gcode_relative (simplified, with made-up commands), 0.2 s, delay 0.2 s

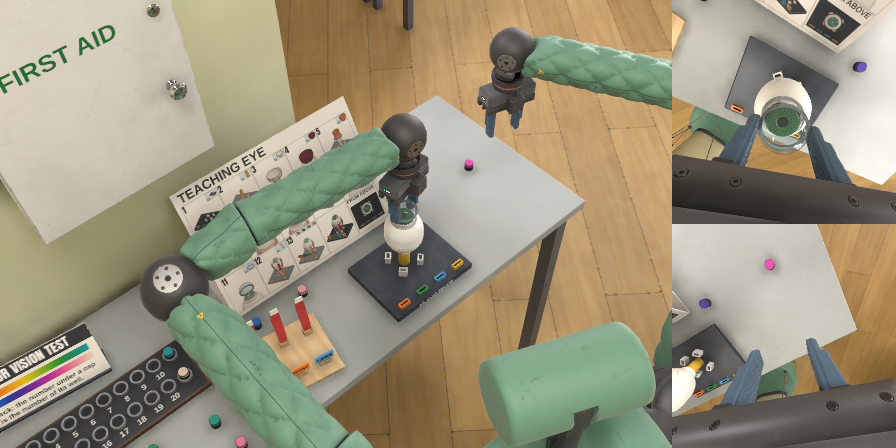R 765 -328 240, 0 0 -100, -1 -100 0, 51. L 675 -47 208, 0 0 -100, 50 -87 0, 55. Base. Camera -232 373 1418, 60 -18 -78, -38 -92 -8

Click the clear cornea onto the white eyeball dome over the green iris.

T1 G91 G1 X0.2 Y1.1 Z0.1
T2 G91 G1 X-0.3 Y1.5 Z-0.1 A0.0 B0.0 C0.0 S45.5
